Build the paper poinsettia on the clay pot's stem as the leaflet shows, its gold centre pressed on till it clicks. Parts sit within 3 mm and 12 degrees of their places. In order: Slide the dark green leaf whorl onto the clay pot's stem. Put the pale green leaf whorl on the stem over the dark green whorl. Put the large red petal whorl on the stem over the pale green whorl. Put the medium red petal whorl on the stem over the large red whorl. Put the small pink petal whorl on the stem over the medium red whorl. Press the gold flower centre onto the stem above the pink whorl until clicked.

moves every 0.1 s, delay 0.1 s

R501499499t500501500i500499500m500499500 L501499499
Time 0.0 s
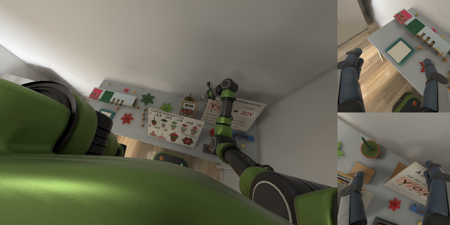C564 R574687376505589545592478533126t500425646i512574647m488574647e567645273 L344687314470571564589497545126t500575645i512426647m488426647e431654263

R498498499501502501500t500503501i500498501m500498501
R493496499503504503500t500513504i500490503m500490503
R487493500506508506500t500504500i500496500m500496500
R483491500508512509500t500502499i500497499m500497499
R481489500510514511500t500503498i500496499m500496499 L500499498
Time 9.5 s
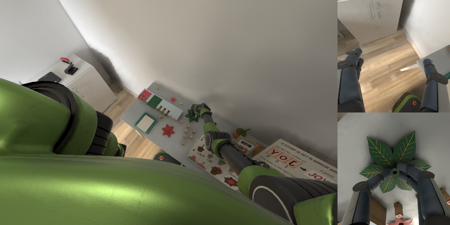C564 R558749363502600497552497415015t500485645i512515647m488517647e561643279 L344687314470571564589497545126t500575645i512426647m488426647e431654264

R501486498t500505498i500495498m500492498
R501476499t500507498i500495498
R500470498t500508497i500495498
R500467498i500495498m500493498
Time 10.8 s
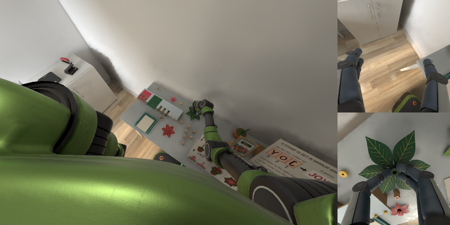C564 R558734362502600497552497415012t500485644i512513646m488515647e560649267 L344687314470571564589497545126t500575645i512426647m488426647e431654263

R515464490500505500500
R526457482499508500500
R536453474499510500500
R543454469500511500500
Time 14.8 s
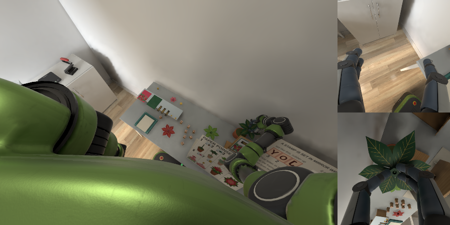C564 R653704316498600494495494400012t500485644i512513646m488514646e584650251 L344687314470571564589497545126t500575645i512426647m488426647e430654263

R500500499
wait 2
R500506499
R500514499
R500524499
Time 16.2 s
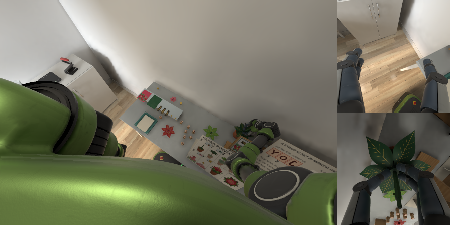C564 R653723316497600494495494400013t500485645i512514646m488515647e585649252 L344687314470571564589497545126t500575645i512426647m488426647e430654263

Rt500496500i500503500m500503500
Rt500496500i500503500m500503500
Rt500496500i500503500
Rt500496500i500503500m500502499
Ri500503500
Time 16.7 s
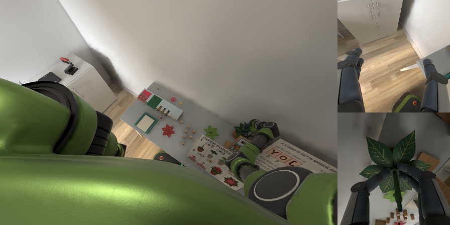C564 R653723316498600495495494400019t500482644i512517646m488519646e585649252 L344687314470571564589497545126t500575645i512426647m488426647e431654263

Rt500496501m500501500
hold
R500501499
hold
hold
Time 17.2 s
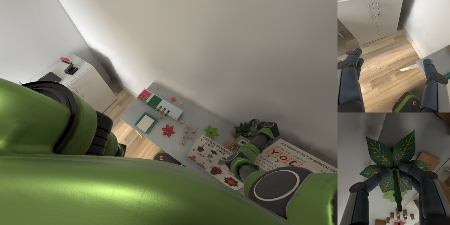C564 R653723316498600495495495400022t500480644i512519646m488520646e585649252 L344687314470571564589497545126t500575645i512426647m488426647e431654264

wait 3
R500490499t500493502i500505501m500502500
R500477499t500492502i500506501
R500458499i500504500m500502500
R499443499t500501500i500501500
R494435499500496500500i500499500m500501500
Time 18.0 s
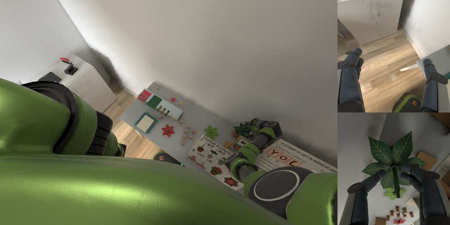C564 R653715316498600495495495400033t500473646i512524647m488522646e583650250 L344687314470571564589497545126t500575645i512426647m488426647e430654263

R487434499500491500500
R474443499501485501500
R463455500501480501500
R455467501501477501500
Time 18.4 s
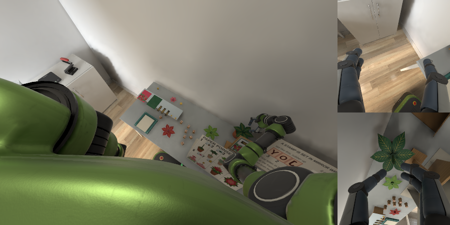C564 R648695316499600495506495400030t500476646i512523647m488522646e581651250 L344687314470571564589497545126t500575645i512426647m488426647e431654263

R453476501501475501500
R452484502501474501500
R453489503501474501500
R454495504501474501500
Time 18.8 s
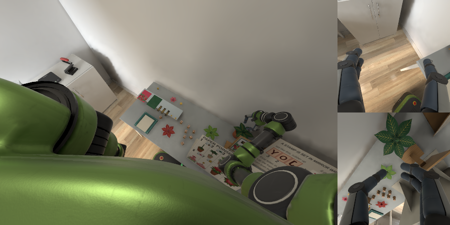C564 R633687317500600496532497405030t500476646i512523647m488522646e575653247 L344687314470571564589497545126t500575645i512426647m488426647e431654263

R456500505501475501500
R459507506501475501500
R462513507501475501500
R465520507501475500500
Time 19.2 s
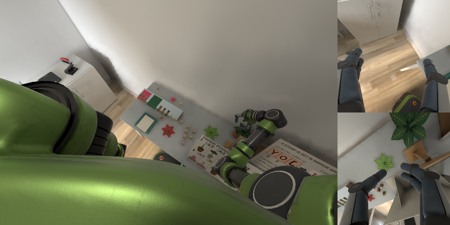C564 R619687319500600497558497418030t500476646i512523647m488522646e571654246 L344687314470571564589497545126t500575645i512426647m488426647e431654263

R469525506501475500500
R472529505501475500500
R475532504500475501500
R477535503500475500500
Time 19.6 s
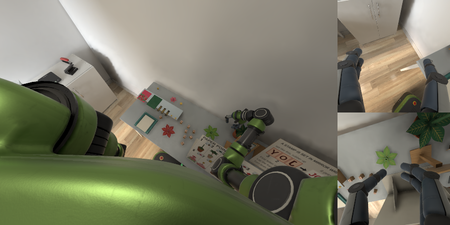C564 R609696321502600498578498438030t500476646i512523647m488522646e568654245 L344687314470571564589497545126t500575645i512426647m488426647e431654263

R479537501500475500500
R480539500501475500500
R482541498501475500500
R484543497501475500500
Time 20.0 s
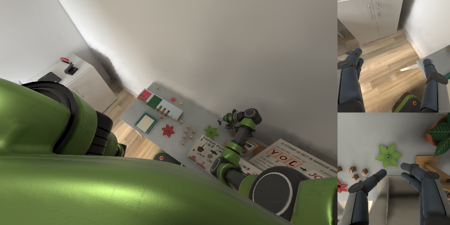C564 R602708322502600498592497462030t500476646i512523647m488522646e567654246 L344687314470571564589497545126t500575645i512426647m488426647e431654263

R486546497500475500500
R488550497500475500500
R490554497500476500500
R493557497500478499500
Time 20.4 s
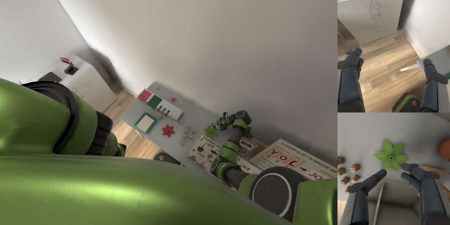C564 R598723321503600499599497489030t500476646i512523647m488522646e568654248 L344687314470571564589497545126t500575645i512426647m488426647e431654263

R495556497500481499500
R497549498501487499500
R499538498501493500500
R499523498
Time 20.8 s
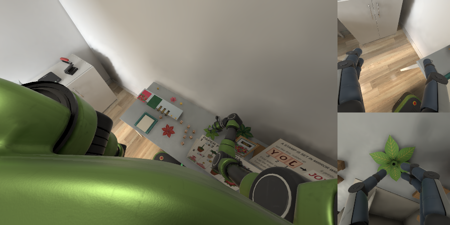C564 R596741321504600500600496508030t500476646i512523647m488522646e571652254 L344687314470571564589497545126t500575645i512426647m488426647e431654263

R500511498
hold
hold
hold
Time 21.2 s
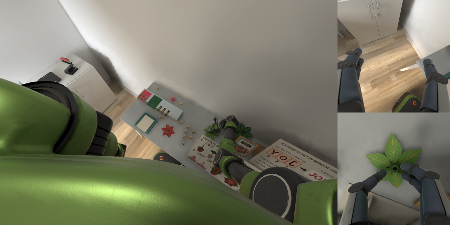C564 R596745321503600500599497510030t500476646i512523647m488522646e572651255 L344687314470571564589497545126t500575645i512426647m488426647e431654263

R501503500
R501507500
R501510499
R501511499t500505500i500496500m500496500
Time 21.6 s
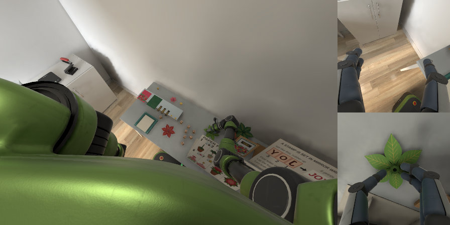C564 R596747321503600500599497510030t500476646i512523647m488522646e572651257 L344687314470571564589497545126t500575645i512426647m488426647e431654263

R501509499t500509500i500492500m500493500
R501506499t500504499i500497500m500497500
Rt500503500i500497500m500498500
Rt500504500i500495500m500495500
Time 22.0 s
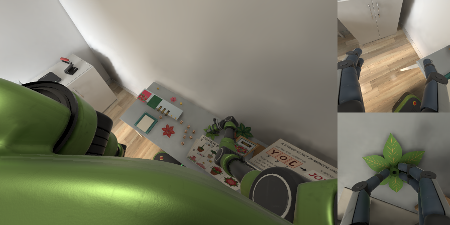C564 R596749321503600500599497510018t500483645i512517646m488518646e573650258 L344687314470571564589497545126t500575645i512426647m488426647e431654263

R500499499
R500495499t500499500i500500499m500499500
R500486499t500503499i500499499m500498499
R501477499t500506497i500497498m500496498
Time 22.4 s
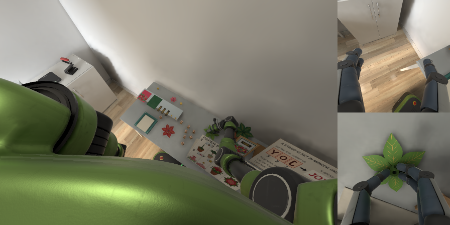C564 R596748321503600500599497510015t500483646i512515646m488516647e573651257 L344687314470571564589497545126t500575645i512426647m488426647e431654263

R500470498t500509497i500495499m500494498
R500467498t500507497m500494498
R500470499t500507498i500495499m500493498
R500476499
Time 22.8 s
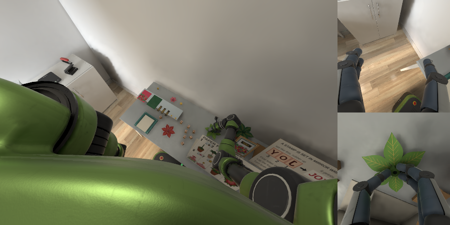C564 R596738321503600500599496510012t500486645i512514646m488516647e570652253 L344687314470571564589497545126t500575645i512426647m488426647e431654263

R500485499
R500492499m500493497
hold
hold
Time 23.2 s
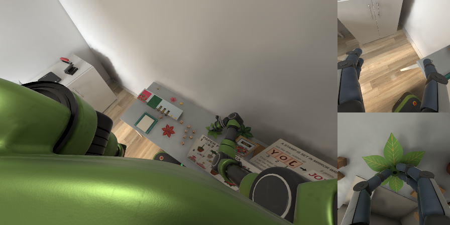C564 R596734321503600500599497510012t500486645i512514646m488516646e569653251 L344687314470571564589497545126t500575645i512426647m488426647e431654263

hold
R501488499500501500500
R501476499500504500500
R502460499500510500500
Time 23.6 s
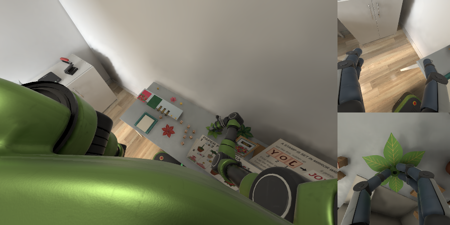C564 R596731321503600500600497508012t500486645i512514646m488516646e569653251 L344687314470571564589497545126t500575645i512426647m488426647e431654263

R502449499500517500500
R504443499500521500500
R506442499501524501500
R508445499501524501500
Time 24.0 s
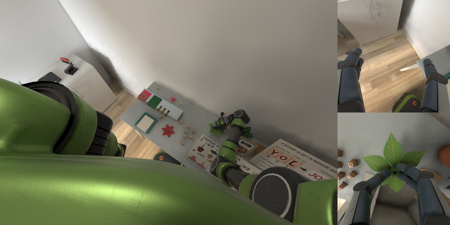C564 R597714321504600500599496488012t500486645i512514646m488516646e567654246 L344687314470571564589497545126t500575645i512426647m488426647e431654263

R510448499500525501500
R512451499500525501500
R514453499500525500500
R517456498500525500500
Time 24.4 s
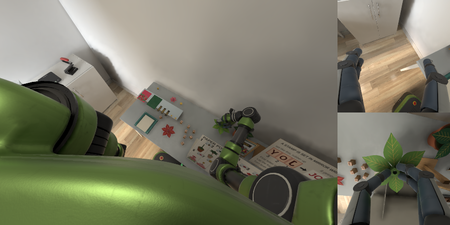C564 R601698321503600499592497461012t500486645i512514646m488516646e567654245 L344687314470571564589497545126t500575645i512426647m488426647e431654263

R520459497500525500500
R523462495500525500500
R526465495501525500500
R531470493501525500500
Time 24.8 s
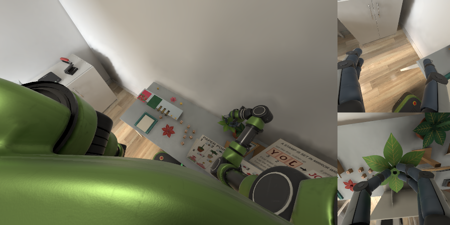C564 R607685320502600499578497437012t500486645i512514646m488516646e568654245 L344687314470571564589497545126t500575645i512426647m488426647e431654263

R535475493500525501500
R539482492500525500500
R542488493500525500500
R544496493500525500500
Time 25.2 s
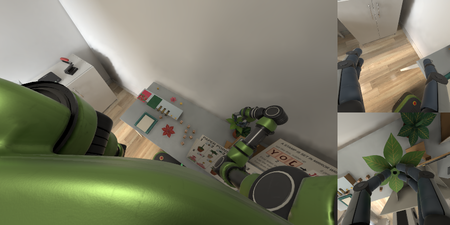C564 R619679319501600498557498418012t500486645i512514646m488516646e572653247 L344687314470571564589497545126t500575645i512426647m488426647e431654263

R546502494500524500500
R547508494500524500500
R548512494500525499500
R549518495500525499500
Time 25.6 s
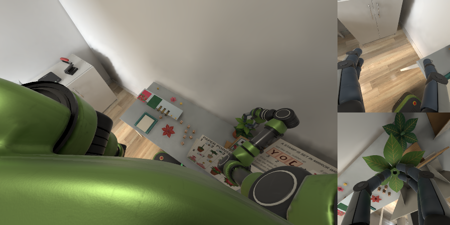C564 R634681317500600498533498406012t500486645i512514646m488516646e578652249 L344687314470571564589497545126t500575645i512426647m488426647e431654263

R549524495500525499500
R545531496500523499500
R539537497500521499500
R527537497500516499500
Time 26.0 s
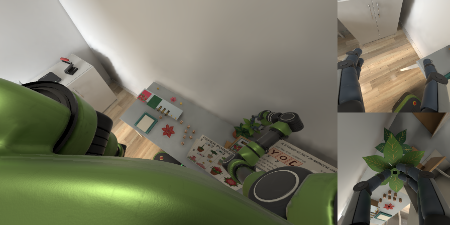C564 R649690317500600497507497400012t500486645i512514646m488516646e582650250 L344687314470571564589497545126t500575645i512426647m488426647e430654263

R516532498500511499500
R506522498
hold
hold
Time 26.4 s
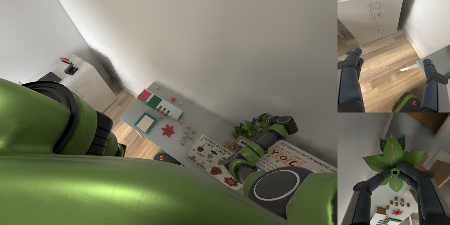C564 R653698316500600497497497400012t500486645i512514646m488516646e583650250 L344687314470571564589497545126t500575645i512426647m488426647e430654263

hold
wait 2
R500500499
R500502499
R500505498
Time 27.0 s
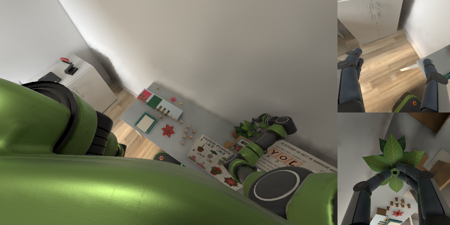C564 R653699316500600497497497400012t500486645i512514646m488516646e583650250 L344687314470571564589497545126t500575645i512426647m488426647e430654263

R500508498
R500510498
R500511499
R500510499
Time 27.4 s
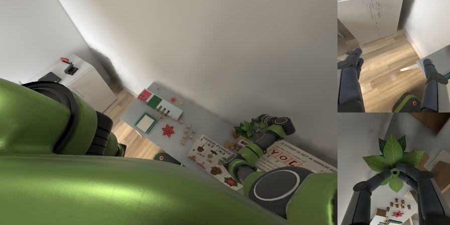C564 R653701316500600497497497400012t500486645i512514646m488516646e583650250 L344687314470571564589497545126t500575645i512426647m488426647e431654263

R500508499
hold
hold
hold
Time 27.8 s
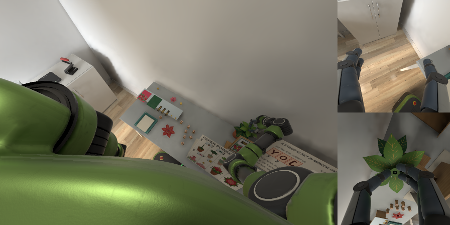C564 R653704316500600497497497400012t500486645i512514646m488516646e582650250 L344687314470571564589497545126t500575645i512426647m488426647e431654263

hold
R500508499
R500518499
R500529499
